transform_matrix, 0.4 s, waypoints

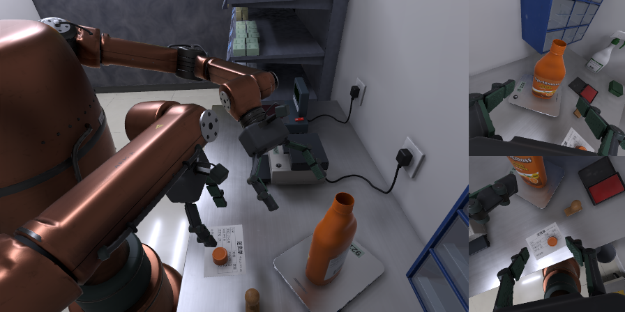R 492 -167 159, 25 4 -97, -17 -98 -9, 90. L 682 -129 199, 49 -64 -59, -79 -61 -1, 138. Camera 569 -539 640, -5 78 -63, 100 2 -5
right matrix: 0.953 -0.173 0.250 0.492 -0.189 -0.981 0.042 -0.167 0.238 -0.087 -0.967 0.159; gripper: 0.090
left matrix: 0.356 -0.794 0.493 0.682 -0.472 -0.608 -0.638 -0.129 0.806 -0.005 -0.592 0.199; gripper: 0.138

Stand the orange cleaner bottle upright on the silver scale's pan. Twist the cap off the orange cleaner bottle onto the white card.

right matrix: 0.951 -0.172 0.255 0.492 -0.189 -0.981 0.043 -0.167 0.243 -0.089 -0.966 0.165
left matrix: 0.366 -0.795 0.484 0.679 -0.480 -0.607 -0.633 -0.126 0.797 -0.001 -0.604 0.203
